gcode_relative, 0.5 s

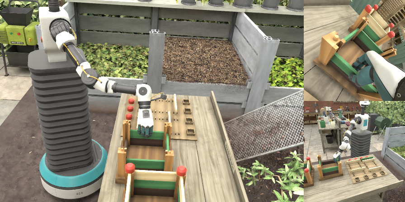R 360 -748 122, 2 6 -100, -17 -98 -7, 8, tips 16 33 124, 21 56 126, 4 55 126, -12 51 122, -27 51 109. Base. Camera -39 -1826 1045, 30 79 -53, 94 -32 5

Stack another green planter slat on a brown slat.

G91 G1 X-0.2 Y0.3 Z-1.5 A0.0 B0.0 C0.0 S15.6
M100 (thumb) 1.0 -18.9 3.8
M100 (index) 0.3 14.1 3.7
M100 (middle) 0.0 5.4 0.1
M100 (ring) 0.1 7.0 1.9
M100 (little) -0.5 5.1 0.0
